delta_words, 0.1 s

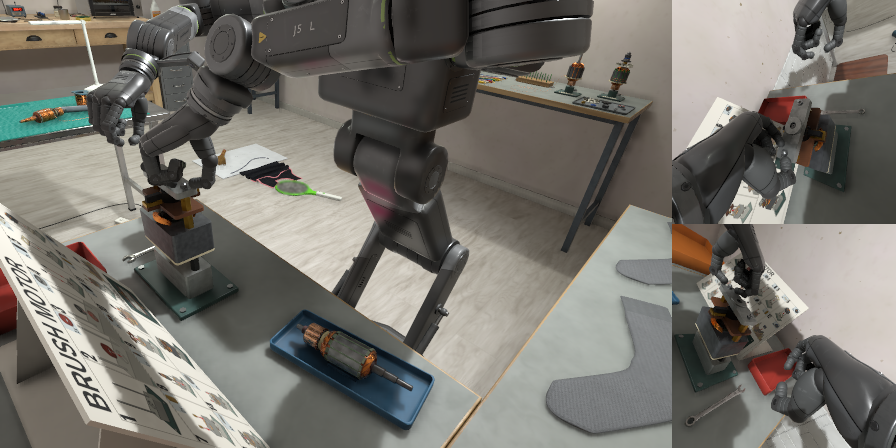R -359 287 691, -5 95 -31, -15 -31 -94, 10, tips 17 29 106, 17 65 108, 6 43 75, -10 40 66, -21 39 60. L -205 282 532, 1 100 0, 100 -1 -2, 7, tips 17 -31 106, 18 -63 108, 6 -43 74, -10 -40 66, -21 -39 59. Base. Camera 1303, 3 52 85, 100 -6 0

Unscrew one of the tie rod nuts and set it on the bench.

R right 0 tipaway 0 open 1t500500500i500500500m500501500r500499500l500500500 L left 3 cw 19 close 1t500500500i500500500m500500500r500500500l500500500 B500500500
